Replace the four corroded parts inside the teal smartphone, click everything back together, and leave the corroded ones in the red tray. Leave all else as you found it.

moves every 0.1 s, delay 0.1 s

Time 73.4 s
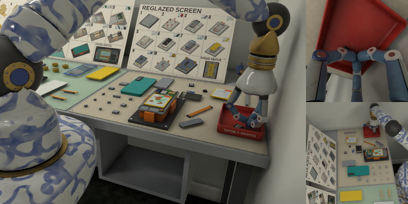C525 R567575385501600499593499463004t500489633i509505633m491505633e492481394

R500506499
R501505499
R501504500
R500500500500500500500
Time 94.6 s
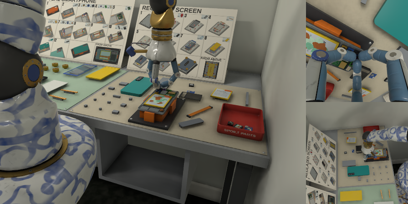C525 R510567427501600500535499594007t500489632i510506633m490506633e456458387

hold
R501499500
hold
Rt500500501
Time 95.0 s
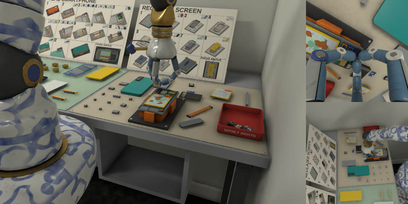C525 R510566427501600501535499594008t500488632i511506633m489506633e456457386

Rt500498501i501501500m499501500
R501499501500501500500
R502499502500504500500t500498500
R504500503500510500500i501500500m499500500
R506500504500517500500
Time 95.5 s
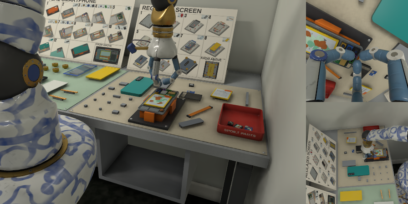C525 R511566427501600500539499592011t500486633i512507633m488507633e456457387

R508500506500523500500
R509501506500529500500
R511501507500535499500
R512502508500539499500
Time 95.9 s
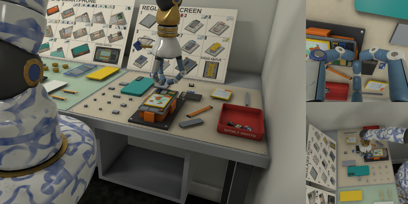C525 R514566430501600500571499570012t500486633i512507633m488507633e457460391

R512503509500542500500
R513503510500545500500e498516523
R514503510499548499500
R514504510499550499500
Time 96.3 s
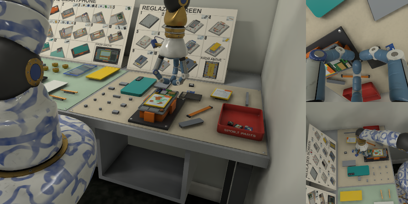C525 R520567434501600498599500511012t500486633i512507633m488507633e457466400

R514504509500550499500
R514504509500550500500
R514505510500550500500
R514505509499548499500
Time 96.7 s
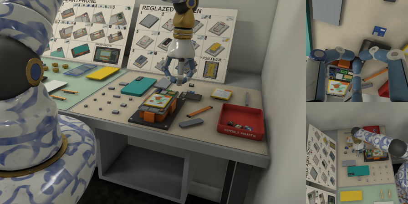C525 R526569438499600497578499438012t500486633i512507633m488507633e458475409

R513505508499545499500
R512506508500543500500e506521514
R511506508500540500500
R510506507500535500500
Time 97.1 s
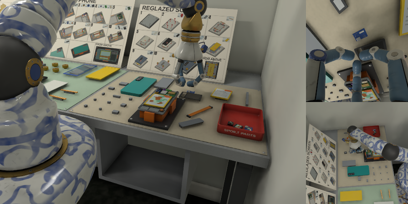C525 R532572442497600497521498402012t500486633i512507633m488507633e461484416

R509506506500529500500
R507506505500523500500
R505506503500517499500
R503505502501511499500
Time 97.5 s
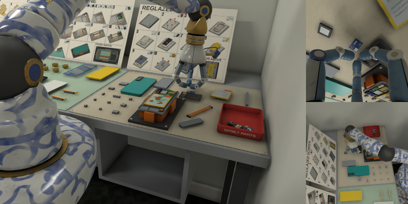C525 R536574445496600498480498402012t500486633i512507633m488507633e464491419

R501503501
R500502500500501500500
hold
hold
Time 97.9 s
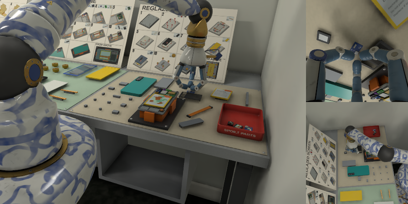C525 R536576445496600499473498404012t500486633i512507633m488507633e465492420

hold
R500502500
R500504499500499500500
R500505499
R499506500
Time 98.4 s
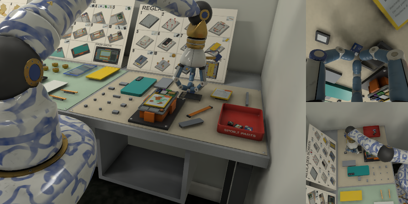C525 R536577445496600499474498404012t500486633i512507633m488507633e465492420

R499505500
R500503500
R500502500
hold
